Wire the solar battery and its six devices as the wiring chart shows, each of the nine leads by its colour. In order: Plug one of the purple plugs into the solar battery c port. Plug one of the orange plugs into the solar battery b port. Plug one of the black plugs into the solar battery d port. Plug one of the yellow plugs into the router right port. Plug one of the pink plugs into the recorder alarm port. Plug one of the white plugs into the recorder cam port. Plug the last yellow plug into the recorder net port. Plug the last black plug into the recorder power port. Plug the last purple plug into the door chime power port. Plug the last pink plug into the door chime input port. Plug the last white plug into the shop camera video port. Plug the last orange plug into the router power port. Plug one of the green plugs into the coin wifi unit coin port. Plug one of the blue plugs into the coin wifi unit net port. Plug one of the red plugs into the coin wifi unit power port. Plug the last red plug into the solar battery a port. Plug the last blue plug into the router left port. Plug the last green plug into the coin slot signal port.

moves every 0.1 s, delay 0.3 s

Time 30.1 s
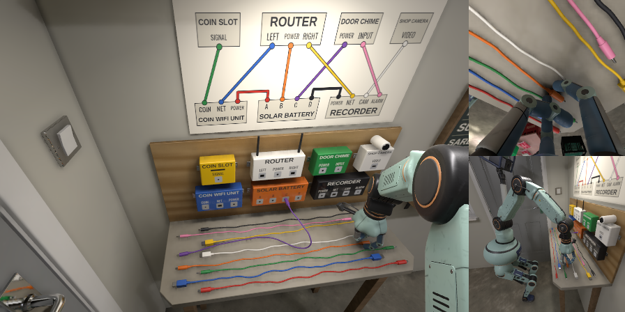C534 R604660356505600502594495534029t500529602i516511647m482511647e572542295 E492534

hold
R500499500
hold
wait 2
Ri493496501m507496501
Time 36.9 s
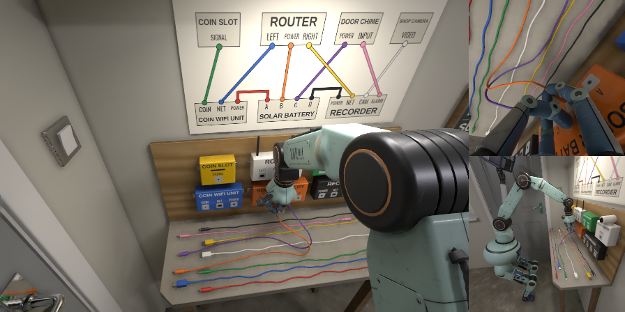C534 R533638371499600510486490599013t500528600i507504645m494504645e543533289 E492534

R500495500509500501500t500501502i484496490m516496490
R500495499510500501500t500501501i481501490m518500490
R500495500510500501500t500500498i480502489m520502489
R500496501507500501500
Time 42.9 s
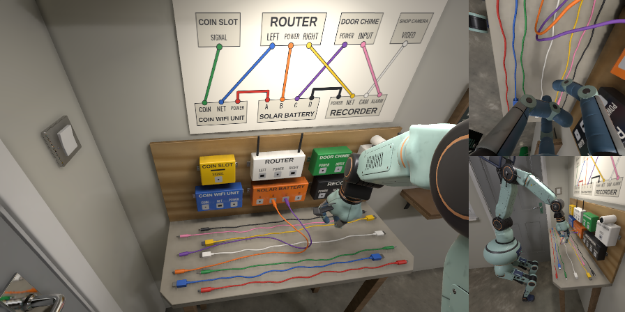C534 R578636355503599516523484596028t500528603i517510646m483509646e556524277 E492534

R547514486496512501500
R547514487496512501500
R546515487496511501500
R543517487496511502500
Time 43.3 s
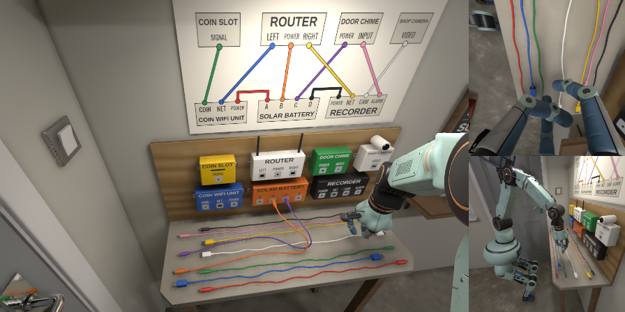C534 R598642349503600509540491591029t500528603i517510646m483509646e564528281 E492534

R541518488496511502500
R532515491497508501500
R521511494498506500500
R509505497
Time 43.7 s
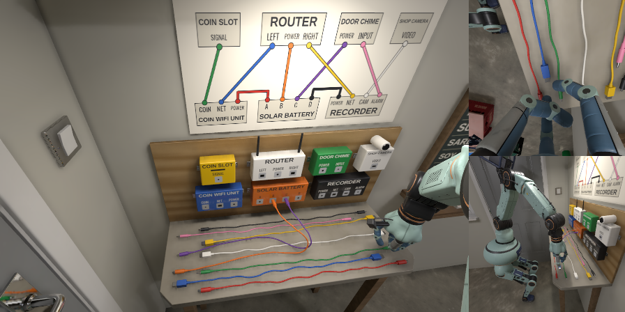C534 R618650343501600502555498583028t500528603i517510646m483509646e575534285 E492534

R503501499500501500500
hold
hold
Ri510506501m507496501
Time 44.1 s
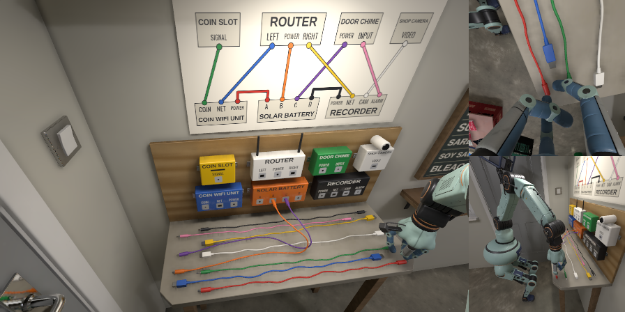C534 R626653341500600499561500579029t500528603i517510646m483509646e582539287 E492534

Ri511506502m515492492
Ri516509504m515492492
Ri516509503m514492491
Ri517510502m513492490
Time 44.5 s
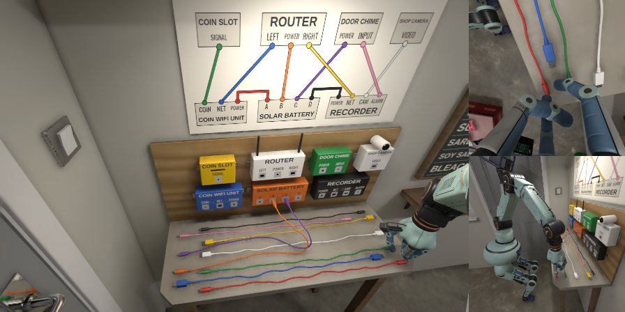C534 R626653341500600500561500579030t500528603i521512647m486508647e582539287 E492534

Ri517510501m513493489
Ri517510499m510495490
Ri517510498m506497492
Ri517510496m503498493
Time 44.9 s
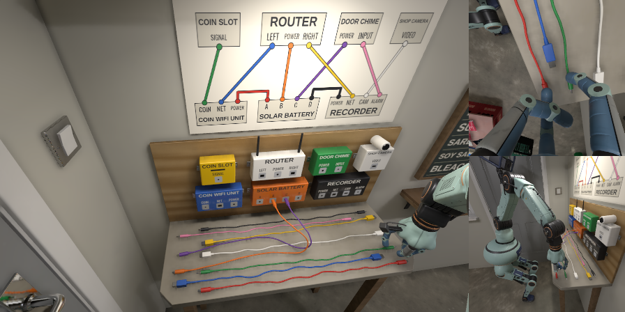C534 R626653341500600500561500579037t500528603i540523651m505497634e582539287 E492534

Ri517510495m502498494
Ri515509495m502498494
Ri511507496m502499494
R500501501i508505497
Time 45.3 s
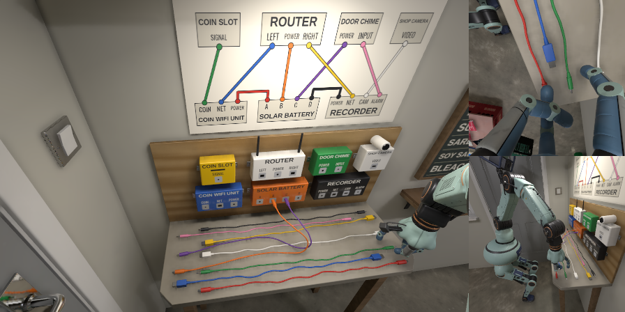C534 R626653341500600500561500579059t500528602i561535648m512493624e582539287 E492534

R498505507i507504497
R497509514i507503497
R498512515
R498512512501499500500
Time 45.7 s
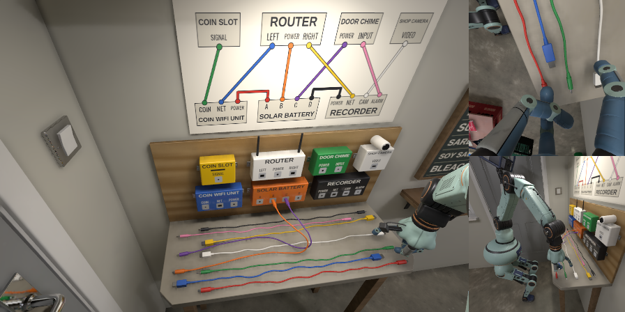C534 R626654342500600500561500579070t500529601i575544643m512493621e582539288 E492534

R499512506
R500511501
R501509494
R501506487m502499498
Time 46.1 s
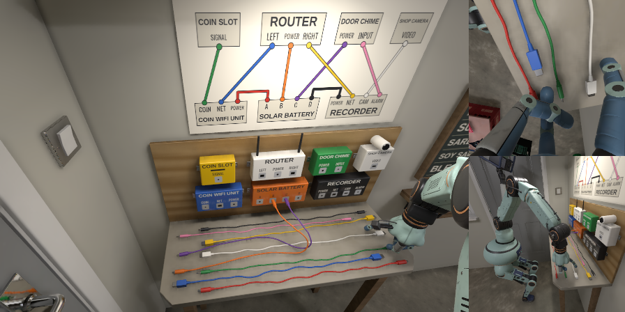C534 R625659347500600500561500580075t500529601i581546641m512493620e583543291 E492534

R502502481
R503500477
R503496480
R502492487
